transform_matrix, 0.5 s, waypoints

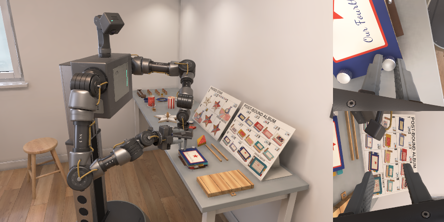R 463 -88 196, 72 68 -16, 5 18 98, 43. L 458 76 41, 0 0 -100, -100 10 0, 19. Base. Camera 586 -1193 731, -16 93 -34, 98 18 1
right matrix: -0.692 0.047 0.720 0.463 0.715 0.181 0.675 -0.088 -0.099 0.982 -0.159 0.196; gripper: 0.043
left matrix: -0.097 -0.995 0.001 0.458 -0.995 0.097 0.003 0.076 -0.003 -0.001 -1.000 0.041; gripper: 0.019
base: 0.000 0.000 0.000

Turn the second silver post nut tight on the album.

right matrix: -0.692 0.046 0.720 0.462 0.715 0.181 0.675 -0.088 -0.099 0.982 -0.158 0.196
left matrix: -0.232 -0.973 0.001 0.458 -0.973 0.232 0.004 0.076 -0.004 0.000 -1.000 0.042; gripper: 0.000
